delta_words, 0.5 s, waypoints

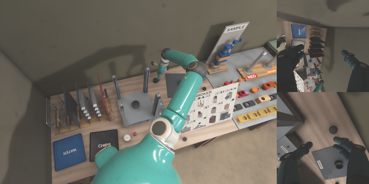R 158 981 708, -11 99 -3, 28 6 96, 55, tips 0 -36 145, 12 36 147, -12 35 147. L -472 409 248, -16 91 39, -35 -42 84, 99, tips 0 59 146, 12 -57 146, -12 -57 146. Base. Camera 1109, 1 86 51, 100 -1 0

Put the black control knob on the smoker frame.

R left 13 down 52 away 46 tipaway 2 ccw 3 tipright 6 open 1t500499500i500500500m500500500 L right 0 tipaway 0 open 1t500500500i500499500m500499500 B500501500
